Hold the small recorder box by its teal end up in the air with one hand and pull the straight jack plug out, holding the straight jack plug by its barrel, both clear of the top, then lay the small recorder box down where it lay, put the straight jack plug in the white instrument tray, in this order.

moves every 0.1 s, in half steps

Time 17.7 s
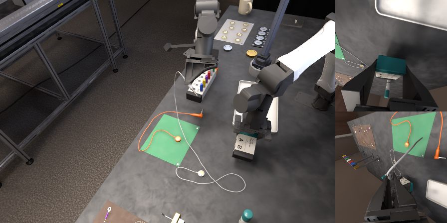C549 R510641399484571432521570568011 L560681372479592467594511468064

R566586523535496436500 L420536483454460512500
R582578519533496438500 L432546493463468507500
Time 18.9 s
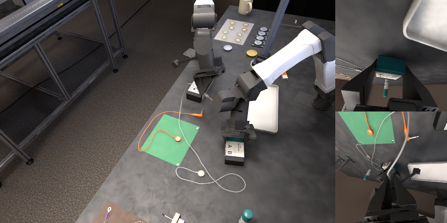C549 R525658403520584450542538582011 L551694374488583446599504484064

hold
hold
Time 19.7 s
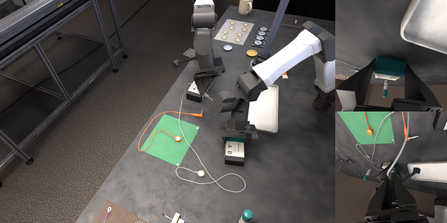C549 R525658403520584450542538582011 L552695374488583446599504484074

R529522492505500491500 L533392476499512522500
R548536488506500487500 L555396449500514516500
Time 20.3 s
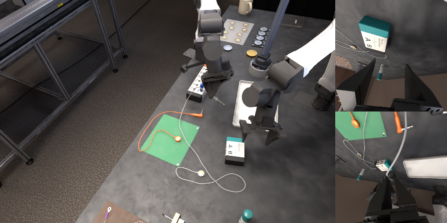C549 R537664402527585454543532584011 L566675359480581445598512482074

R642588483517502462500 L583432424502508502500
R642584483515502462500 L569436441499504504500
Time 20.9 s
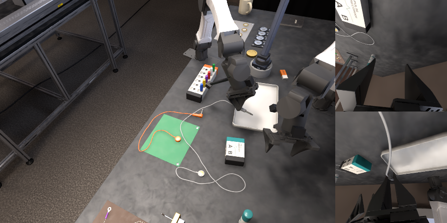C549 R564680400545582464546513588011 L579669346481581444598512483074

R608580494514498474500
R589576496511498477500 L497470504499504506500
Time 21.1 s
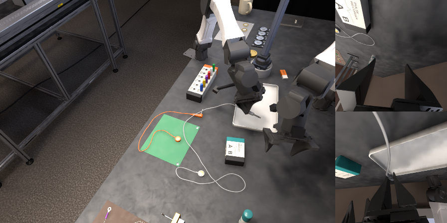C549 R572685399550580467545508589011 L579669346480581445598512482074

R565570497508498483500
R547564498
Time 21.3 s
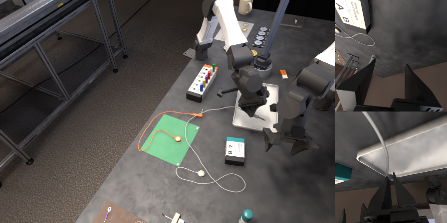C549 R576688399553579469545505589011 L579669346480581445598512482074

R530562500
R520560503505500495500
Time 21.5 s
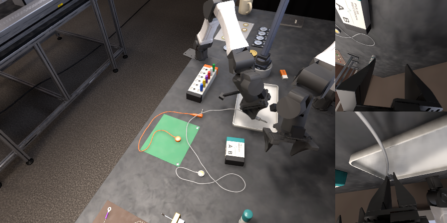C549 R578692399554578469545504589011 L579669346480581445598512482074

R515554506
R515550510506498497500
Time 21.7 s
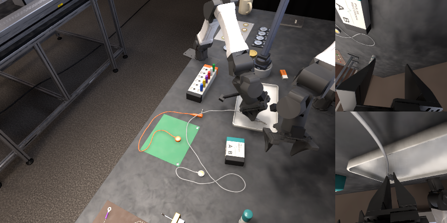C549 R579695399554578469545503589011 L579669346480581445598512482074

hold
hold
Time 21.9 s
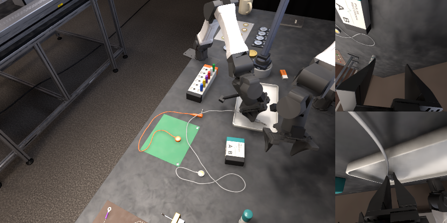C549 R579695399554578469545503589011 L579669346480581445598512482074

hold
R513534510506498497522
hold
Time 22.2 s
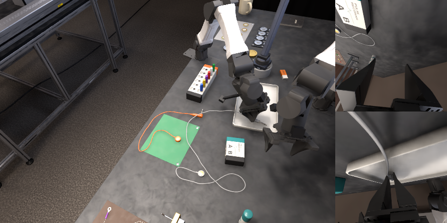C549 R579695398554578469545503589016 L579669346480581445598512482074

hold
hold
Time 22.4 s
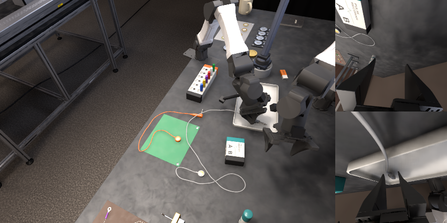C549 R579695398555578469545504589033 L579669346480581445598512482074

R509514511504500497500
R499478504497502494500
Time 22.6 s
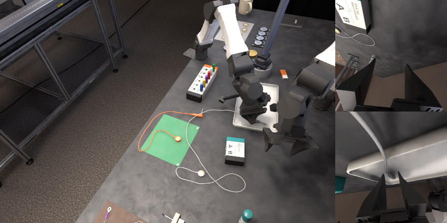C549 R579695398555578469545504589033 L579669346480581445598512482074

R492446513495504493500
R483418534
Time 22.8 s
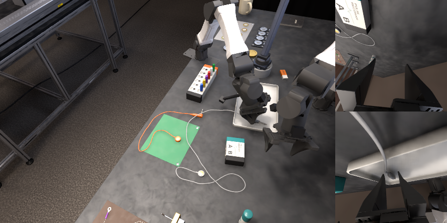C549 R578695398555578468546504589033 L579669346480581445598512482074

R480388560497502496500
R473360581497498496500
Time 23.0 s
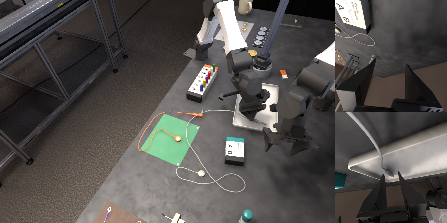C549 R577690400555577467546505589033 L579669346480581445598512482074

R471354581495496495500
R475368565493498495500
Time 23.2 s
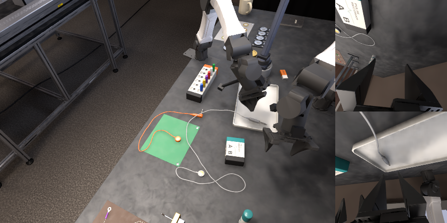C549 R576681403555575465546508588033 L579669346480581445598512482074

R479404550496498497500
R487446535
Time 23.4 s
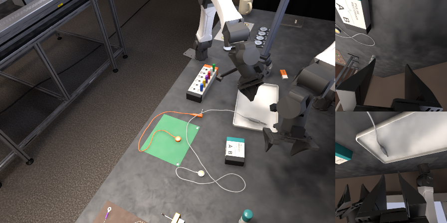C549 R574669407557573461546511588033 L579669346480581445598512482074

hold
hold
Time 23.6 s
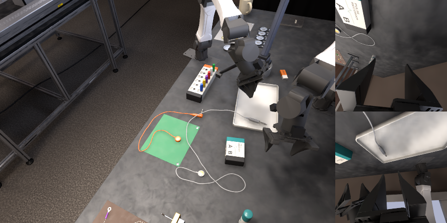C549 R574668409556574462546510588033 L579669346480581445598512482074

hold
hold
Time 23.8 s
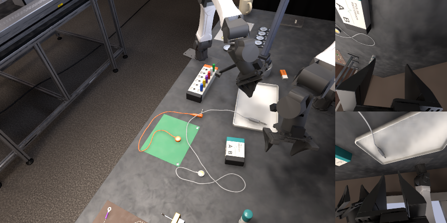C549 R574669410556575464546508588033 L579669346480581445598512482074

hold
hold
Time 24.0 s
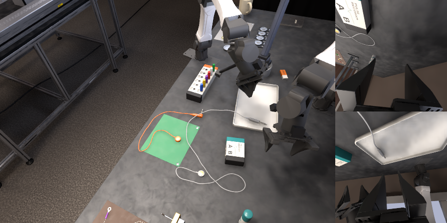C549 R574669411556575464546508588033 L579669346480581445598512482074

hold
hold
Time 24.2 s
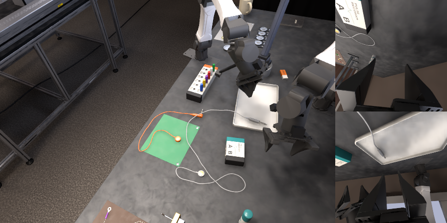C549 R574669411556575464546508588033 L579669346480581445598512482074

hold
hold
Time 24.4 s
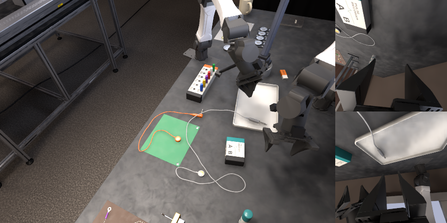C549 R574669411556575464546508588033 L579669346480581445598512482074

hold
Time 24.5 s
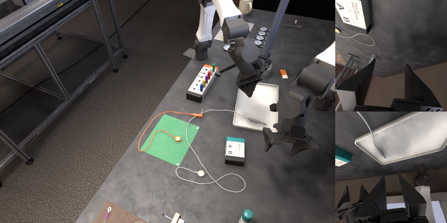C549 R574669411556575464546508588033 L579669346480581445598512482074

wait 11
L499472504
done
